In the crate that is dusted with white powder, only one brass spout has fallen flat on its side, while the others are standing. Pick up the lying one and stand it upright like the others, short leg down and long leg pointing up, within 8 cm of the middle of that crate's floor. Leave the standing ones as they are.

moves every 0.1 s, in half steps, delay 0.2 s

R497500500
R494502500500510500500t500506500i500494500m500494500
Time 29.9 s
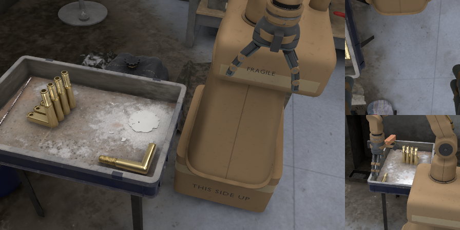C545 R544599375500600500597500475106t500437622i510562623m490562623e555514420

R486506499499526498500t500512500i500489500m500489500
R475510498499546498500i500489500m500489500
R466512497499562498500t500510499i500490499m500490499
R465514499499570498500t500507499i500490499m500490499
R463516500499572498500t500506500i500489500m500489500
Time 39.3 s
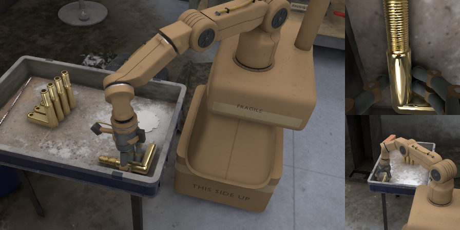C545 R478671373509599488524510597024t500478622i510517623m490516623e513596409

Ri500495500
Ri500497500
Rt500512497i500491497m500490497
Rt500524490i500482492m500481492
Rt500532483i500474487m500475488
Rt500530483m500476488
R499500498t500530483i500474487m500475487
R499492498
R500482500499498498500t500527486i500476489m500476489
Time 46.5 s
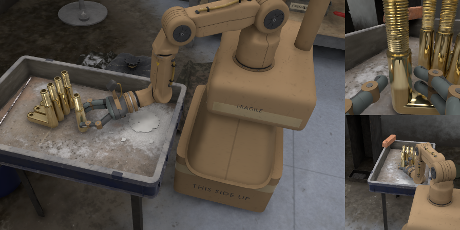C545 R442664406408513463462500593033t500474622i510521623m490522623e504605429

hold
R500498500
R503490500
R506478500
R508464503
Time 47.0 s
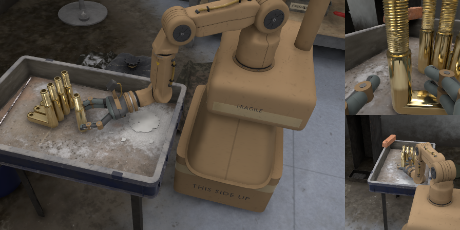C545 R442664406408513463462500593050t500467623i510531623m490531623e504605429

R514450507
R523436509
R532428512
R540428516
R547434518
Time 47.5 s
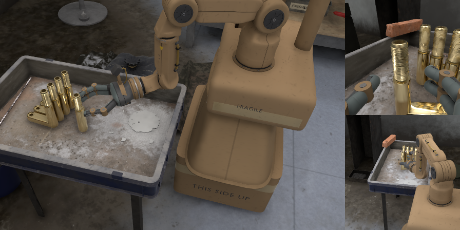C545 R447651407408514463462500593050t500467623i510531623m490531623e504592430

R546450516
R536468514
R519484507
hold
hold
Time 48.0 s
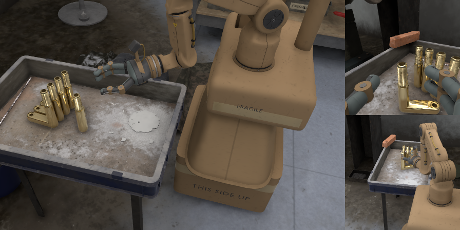C545 R457637412408514463462500593050t500467623i510531623m490531623e508576432

R500502500
hold
hold
hold
hold
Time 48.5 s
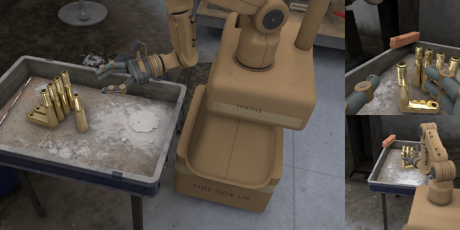C545 R458637412408513463462500593050t500467623i510531623m490531623e508576433

hold
hold
hold
hold
hold
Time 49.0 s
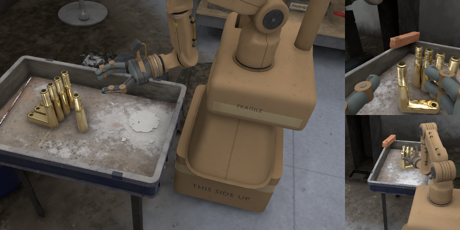C545 R458637412408513463462500593050t500467623i510531623m490531623e508576433

hold
hold
hold
hold
hold
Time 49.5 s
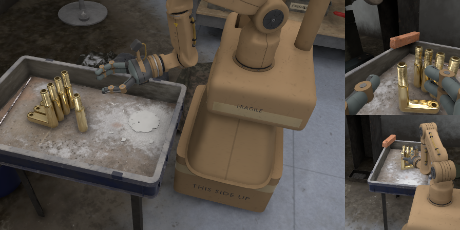C545 R458637412408513463462500593050t500467623i510531623m490531623e508576433

done
